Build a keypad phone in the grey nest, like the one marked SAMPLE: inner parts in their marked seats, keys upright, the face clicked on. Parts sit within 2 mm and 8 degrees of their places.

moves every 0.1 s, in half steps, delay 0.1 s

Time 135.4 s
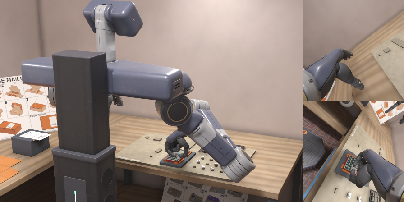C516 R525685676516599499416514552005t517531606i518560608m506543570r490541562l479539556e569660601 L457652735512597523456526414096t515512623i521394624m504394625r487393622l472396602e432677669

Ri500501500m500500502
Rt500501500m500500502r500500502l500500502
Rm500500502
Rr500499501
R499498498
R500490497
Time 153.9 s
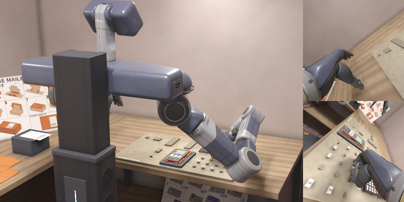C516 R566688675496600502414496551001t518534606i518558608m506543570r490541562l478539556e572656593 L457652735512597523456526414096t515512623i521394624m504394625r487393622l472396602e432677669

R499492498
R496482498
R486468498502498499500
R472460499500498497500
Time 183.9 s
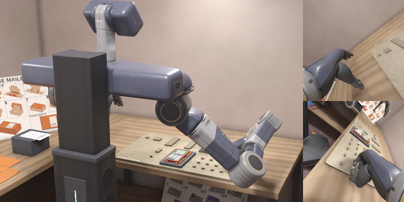C516 R577688657496600502414496550001t517534606i518558608m507544571r490540563l479539557e571654579 L457652735512597523456526414096t515512623i521394624m504394625r487393622l472396602e432677669

hold
hold
R499490498
R496480501
R482466503
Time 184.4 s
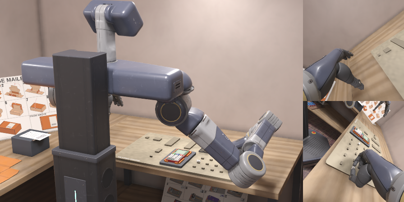C516 R577687657496600502414495550001t517534606i518558608m507544570r490541562l479540556e572653579 L457652735512597523456526414096t515512623i521394624m504394625r487393622l472396602e432677669

R464460509499500496500e507490500
R431470518500500493500e500500503
R402488525500500490500e489516508
R390496529500500490500e486522515
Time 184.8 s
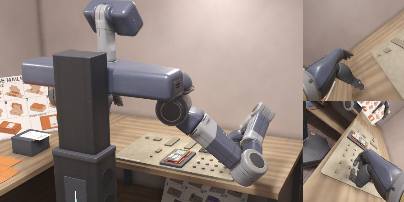C516 R566680660500600502414499550001t517534606i518558608m507544570r490541562l479540556e572654579 L457651735511597523456526414096t515512623i521394624m504394625r487393622l472396602e432677669

R388498531500500490500e492520526
R388498531500500490500e496516535
R390498529503502490500e499512543
R390498529503502490500e502508553
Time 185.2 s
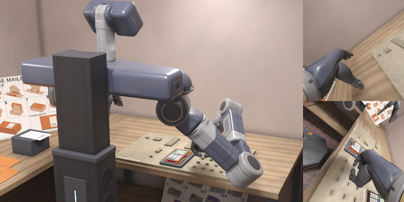C516 R542680667509600502414507551001t517534606i518558608m507544570r490541562l479540556e571657587 L457652735512597523456526414096t515512623i521394624m504394625r487393622l472396602e432677669

R393500527501500492500
R414502521500500493500
R441504514501500494500
R468504507
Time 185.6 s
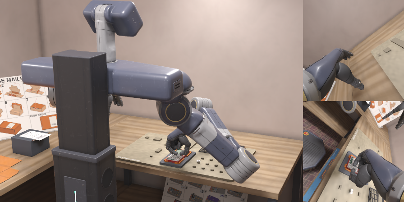C516 R522681672515599502415512551001t517534606i518558608m507544570r490541562l479540556e571658600 L457652735512597523456526414096t515512623i521394624m504394625r487393622l472396602e432677669

R486504501
R494504499
hold
hold
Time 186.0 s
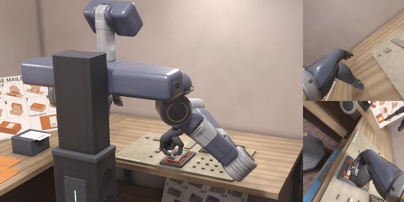C516 R519682673516599503415512551001t517534606i518558608m507544570r490541562l479540556e570659601 L457652735512597523456526414096t515512623i521394624m504394625r487393622l472396602e432677669

hold
hold
R500508497496502501500
R500516497491504502500
R499514498493504500500
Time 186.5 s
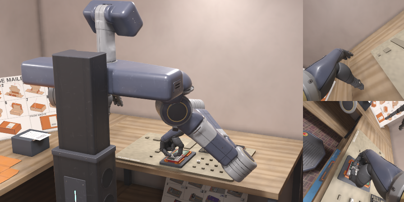C516 R519684673515599499416513552001t517534606i518558608m507544570r490541562l479540556e570659601 L457652735512597523456526414096t515512623i521394624m504394625r487393622l472396602e432677669

R497508500
R496504498500500500500
R495500496t500501500
R495498496i500499500
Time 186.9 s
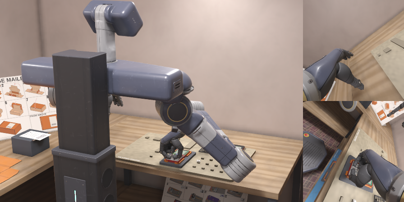C516 R519685673515599498416514552001t517534606i518558608m507544570r490541562l479540556e569660601 L457652735512597523456526414096t515512623i521394624m504394625r487393622l472396602e432677669

Rt500499500i500501500
Rt500498500i500503500
hold
Rt500499500m500500502r500500502l500500501
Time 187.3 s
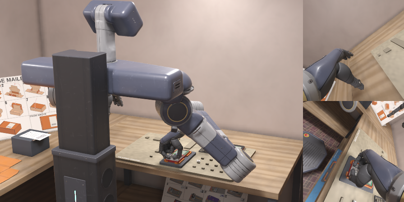C516 R518685673515599498416514552004t517533606i518560608m507544570r490541562l479540556e569660601 L457652735512597523456526414096t515512623i521394624m504394625r487393622l472396602e432677669

Rm500500503l500499502
Rm499500503r500500502l500499503
Rm499500502r500500502
Rm500500502
Rr500500502l501500501
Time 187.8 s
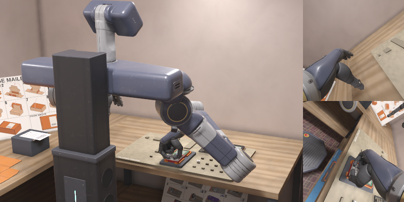C516 R518685673515599498416514552004t517533606i518561608m506543574r490541565l478539559e569660601 L457652735512597523456526414096t515512623i521394624m504394625r487393622l472396602e432677669

R499498498m500500501r500499501
R499490498
R506480498
R532478499502500506500
R561482502502498513500
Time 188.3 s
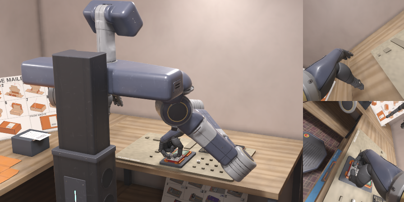C516 R520682673514599498416513552004t517533606i518561608m506543574r490540566l479539559e570659600 L457652735512597523456526414096t515512623i521394624m504394625r487393622l472396602e432677669

R588490502504498519500
R600496501505498521500
R584502500505498516500e504492472
R560506500503498510500
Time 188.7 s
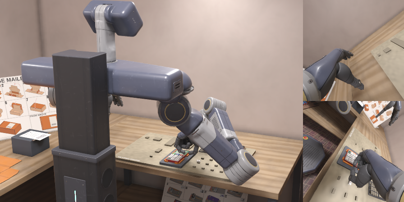C516 R538680673500600502414499551004t517533606i518561608m506543574r490540566l479539559e571658591 L457652735512597523456526414096t515512623i521394624m504394625r487393622l472396602e432677669

R531508502
R510508500498500501500
hold
R499500498500500500500
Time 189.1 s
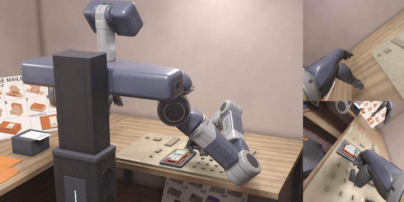C516 R545682674496600502414496551004t517533606i518561608m506543574r490540566l479539559e571658591 L457652735512597523456526414096t515512623i521394624m504394625r487393622l472396602e432677669

hold
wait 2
R497510500
R499520498
R499524498
